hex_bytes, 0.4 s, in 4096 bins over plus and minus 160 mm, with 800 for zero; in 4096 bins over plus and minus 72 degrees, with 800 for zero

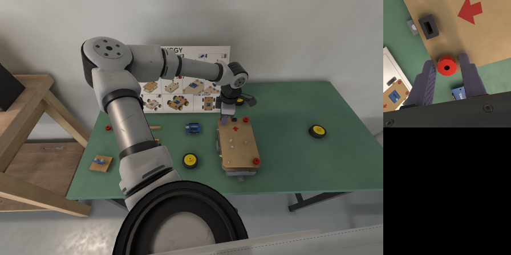R 136 552 443, -1 100 1, -10 1 -99, 31. Base. Head -7 54. Camera 633, 0 81 58, 100 0 0

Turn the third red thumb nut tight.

8027FB7FD7FA8017BAE0E800800800800800
